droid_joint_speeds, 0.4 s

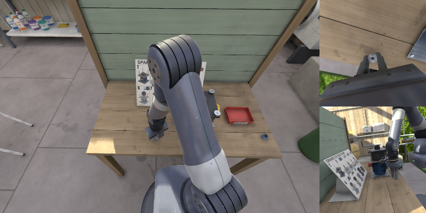R joints -32 49 111 1 21 -3, 347 185 51, -1 0 -100, 56 -83 -1, 25. Torso joints 503. Base. Camera 14 157 799, 59 2 -81, 4 -100 0

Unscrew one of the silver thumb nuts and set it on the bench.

[-0.01, 0.22, -0.05, -0.03, -0.18, 0.21, 1.00, 0.000, 0.000, 0.000, 0.000]
